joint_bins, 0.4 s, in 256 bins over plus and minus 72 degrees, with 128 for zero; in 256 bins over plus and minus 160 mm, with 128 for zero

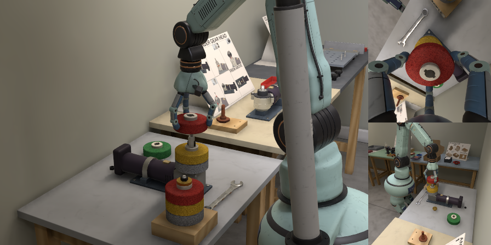R joints 17 -1 123 4 50 -31, 336 -97 234, 1 0 -100, 98 21 1, 92, tips 0 -53 147, 47 27 147, -48 27 147. Torso joints 267. Base. Camera -313 1078 747, 46 -81 -36, -87 -49 -2

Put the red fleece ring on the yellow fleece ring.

128 129 129 128 126 128 139 128 128 128 129 127 128 128 128 128 128 128 128 128
